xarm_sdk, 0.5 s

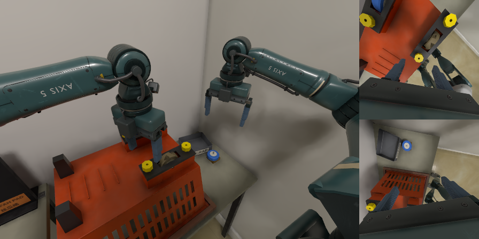R 431 -380 365, 0 0 -100, -87 -49 0, 110. L 397 -94 372, 0 0 -100, -85 -53 0, 70. Base. Camera 108 -41 659, 73 -38 -57, -46 -89 0
right.set_servo_cartesian([431.5, -379.5, 364.7, -180.0, 0.2, -60.4])
right.set_gripper_position(850)
left.set_servo_cartesian([397.4, -94.4, 372.2, 179.8, -0.2, -58.1])
left.set_gripper_position(541)
base.move(0.0, 0.0, 0.0)

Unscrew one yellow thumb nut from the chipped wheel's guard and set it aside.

right.set_servo_cartesian([431.4, -379.5, 364.7, -180.0, 0.2, -60.4])
left.set_servo_cartesian([398.8, -95.9, 367.7, 179.6, -0.1, -59.7])
left.set_gripper_position(325)
base.move(-0.2, -0.1, 0.0)
